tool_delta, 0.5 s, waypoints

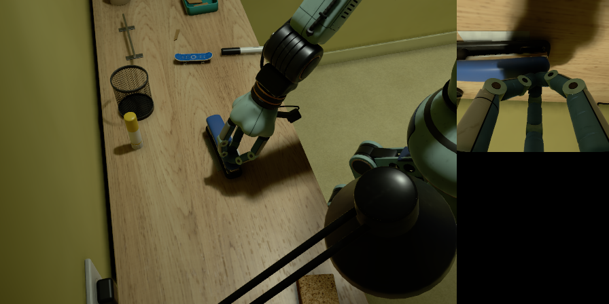R 3 713 536, -41 90 -14, -14 -21 -97, 0, tips 0 -1 144, 5 7 145, -5 6 148. Camera 769, 0 80 60, 100 0 0

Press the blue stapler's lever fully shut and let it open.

R495500491501501500549t500527478i466477464m538475458
